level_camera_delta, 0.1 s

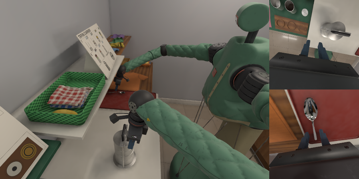R -164 767 1201, -27 96 0, 0 0 -100, 35. L -3 500 378, -16 99 2, 11 0 99, 28. Base. Camera 827, 1 54 84, 100 -2 0

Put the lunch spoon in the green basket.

R500503499500502500497 L500500500 B500500500
